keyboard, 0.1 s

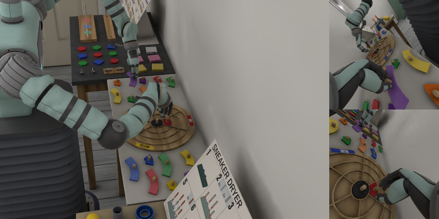R 29 984 1254, 3 100 3, 45 -4 89, 17, tips 13 24 104, 20 55 105, 5 54 105. L -113 979 1532, 2 100 0, -38 0 92, 6, tips 13 -29 105, 20 -48 106, 6 -46 105. Base. Camera 1051, 2 61 79, 100 -3 0

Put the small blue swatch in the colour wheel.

R> a6 s21 e7 L> d15 r1 s17 q6 l1 x6
